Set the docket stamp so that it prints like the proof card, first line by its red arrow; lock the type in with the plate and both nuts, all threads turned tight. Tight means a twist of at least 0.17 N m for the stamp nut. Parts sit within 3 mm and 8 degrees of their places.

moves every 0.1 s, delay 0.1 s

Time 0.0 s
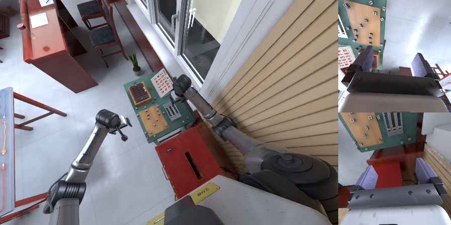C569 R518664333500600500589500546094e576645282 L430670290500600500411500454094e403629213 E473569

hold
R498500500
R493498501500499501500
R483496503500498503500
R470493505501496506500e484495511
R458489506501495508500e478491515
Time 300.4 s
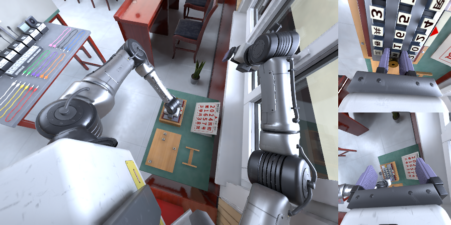C568 R572592347505582557591519464094e567579243 L504697325500600500596500471027e457594360 E557568

L490501479
L491501479
L498501485
L505501493
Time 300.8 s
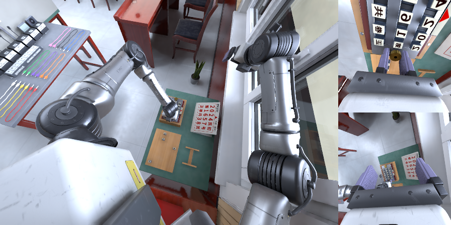C568 R572592347505582557591519464094e566579243 L502697318501600500596499471027e456596360 E557568

L509500505
L510500515
L510499521
L508499521
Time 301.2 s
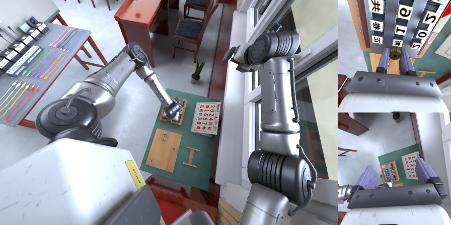C568 R572592346505582557591519464094e567579243 L503697319500600500596500471027e458596359 E557568

L502499515
L495499507
L491500495
L490501486
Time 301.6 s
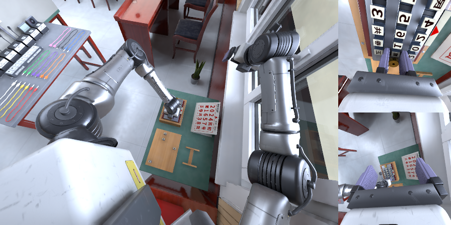C568 R572592347505582557591519464094e567579243 L504697325500600500596500471027e456594360 E557568

L490501480
L491501479
L498501484
L505501492
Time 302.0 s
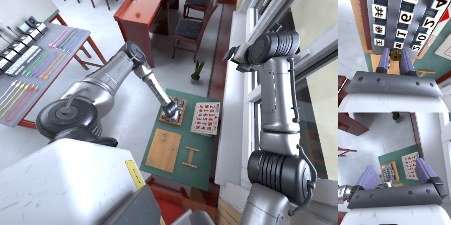C568 R572592347505582557591519464094e566579243 L502697319501600500596499471027e456596360 E557568

L509500505
L510499515e504493502
L509499521e502491503
L509499521
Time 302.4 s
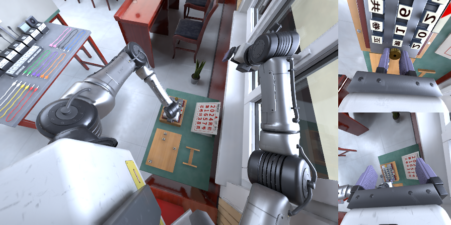C568 R572592346505582557591519464094e567579243 L503697319499600500596500471027e458596359 E557568

L501499515
L495499507
L490500495
L491501485
